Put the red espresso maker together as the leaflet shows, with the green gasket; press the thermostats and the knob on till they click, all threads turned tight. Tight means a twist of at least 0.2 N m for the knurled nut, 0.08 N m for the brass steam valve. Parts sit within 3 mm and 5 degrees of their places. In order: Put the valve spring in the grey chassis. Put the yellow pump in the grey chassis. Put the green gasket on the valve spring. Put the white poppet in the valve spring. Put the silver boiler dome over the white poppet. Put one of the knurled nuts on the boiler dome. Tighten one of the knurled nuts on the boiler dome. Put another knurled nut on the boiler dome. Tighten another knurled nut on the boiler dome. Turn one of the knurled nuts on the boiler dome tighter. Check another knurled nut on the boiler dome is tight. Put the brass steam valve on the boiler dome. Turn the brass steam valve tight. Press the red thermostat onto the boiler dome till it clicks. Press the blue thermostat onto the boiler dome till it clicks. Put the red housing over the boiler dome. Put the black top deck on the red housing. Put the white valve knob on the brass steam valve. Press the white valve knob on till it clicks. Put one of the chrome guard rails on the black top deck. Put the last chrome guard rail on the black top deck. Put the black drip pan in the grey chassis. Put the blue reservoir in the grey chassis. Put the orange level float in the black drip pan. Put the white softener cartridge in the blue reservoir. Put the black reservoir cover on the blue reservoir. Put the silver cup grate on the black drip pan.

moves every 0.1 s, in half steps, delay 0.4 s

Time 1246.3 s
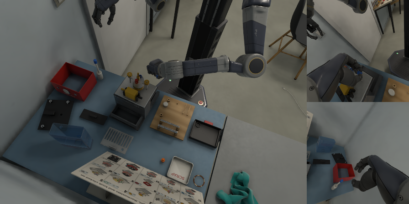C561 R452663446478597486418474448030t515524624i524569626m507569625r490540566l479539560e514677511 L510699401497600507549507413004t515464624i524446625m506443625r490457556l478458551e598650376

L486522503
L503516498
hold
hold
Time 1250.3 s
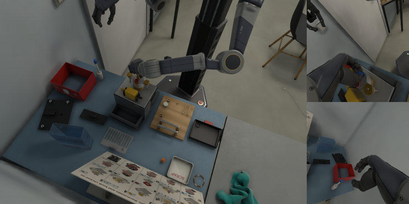C561 R452663446478597486418474448030t515524624i524569626m507569625r490540566l479539560e514677511 L493707406497600508553508416004t514464624i524446625m506443625r490457556l478458551e582650380

hold
hold
L503498501
Lt502482493m500510494
L503502501t504476490i497512495m500513493
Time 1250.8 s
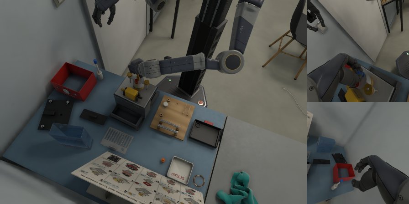C561 R452663446478597486418474448030t515524624i524569626m507569625r490540566l479539560e514677511 L494707406496600508553508416004t514464624i524446625m506443625r490457556l478458551e583650380

L503508501t504475489
L503512501t504474489i496514494m499515493
L504514502i496513494
L504520502
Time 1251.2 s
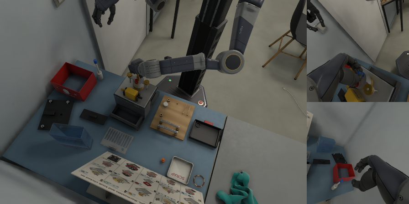C561 R452663446478597486418474448030t515524624i524569626m507569625r490540566l479539560e514677511 L494707406496600508553508416004t514463624i524446625m506443625r490457556l478458551e583650380

L503524501
L503524501
L503526501
hold
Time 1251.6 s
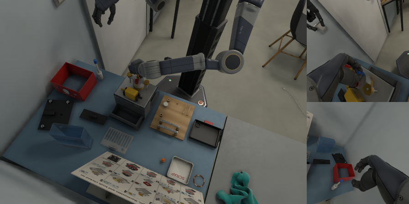C561 R452663447478597486418474448030t515524624i524569626m507569625r490540566l479539560e514677511 L493708406496600508553509416004t514463624i524447625m508443625r490457556l478458551e582651380

L504526500
hold
hold
L500500500500500500500
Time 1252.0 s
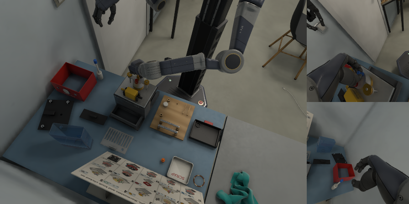C561 R452663447478597486418474448030t515524624i524569626m507569625r490540566l479539560e514677511 L493709406495600508553510416003t514463624i524447625m508443625r490457556l478458551e582651381

hold
L498504501
hold
hold
L501498502
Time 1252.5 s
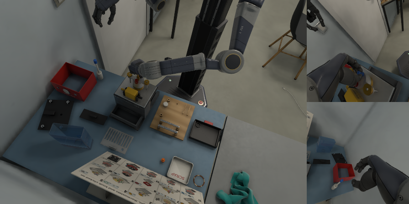C561 R452663446479597486418474448030t515524624i524569626m507569625r490540566l479539560e514677511 L493708406495600509553510416004t514464624i524447625m508443625r490457556l478458551e582651381

hold
hold
hold
hold
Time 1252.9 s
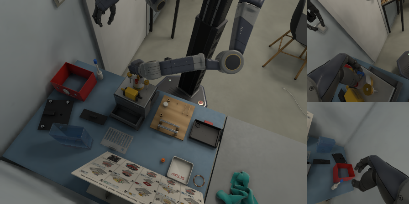C561 R452663446478597486418474448030t515524624i524569626m507569625r490540566l479539560e514677511 L493708406495600508553510416004t514464624i524447625m508443625r490457556l478458551e582651381

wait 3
Lt503480492i498509496m498510495
Lt501494498i499503499m499503499
Lt500501500i500499500m500499500
Lt500502500i500498500m501498500
Lt500503500i500497500m501497500
Lt500504500i500495500m501495500r500500501
Lt501505500i500491500m499494500r500501502l500500503
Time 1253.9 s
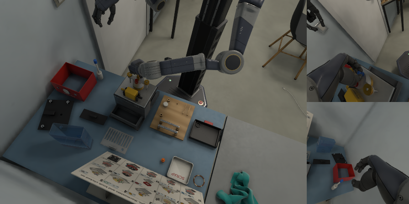C561 R452663446478597486418474448030t515524624i524569626m507569625r490540566l479539560e514677511 L493708406495600508553510416006t514465624i524446625m507442626r490457556l478458551e583651381

Lt501503500i499493500m499496500r500502506l501502505
Lt501501500r500501504l500501503
Lm499500500r500503504l501502505
L504502502r500502504
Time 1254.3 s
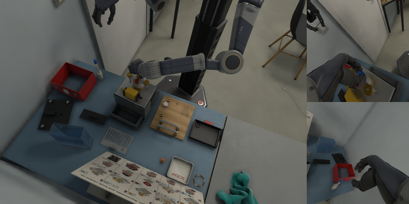C561 R452663446479597486418474448030t515524624i524569626m507569625r490540566l479539560e514677511 L493708406495600508553510416016t514469624i524440625m508437625r490457557l478458551e583651381

L505514502499500498500
L504522500l500500502
L505514502498502497500r500500503
L506496503r500499503
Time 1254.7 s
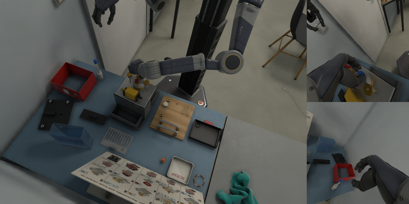C561 R452663446478597486418474448030t515524624i524569626m507569625r490540566l479539560e514677511 L493708406495600508553510416020t515471624i523436625m507435626r490460562l479460557e583651381

L505484504500500500500r500499503
L505472504r500499503
L505472504r500499502
L504480502r500499500
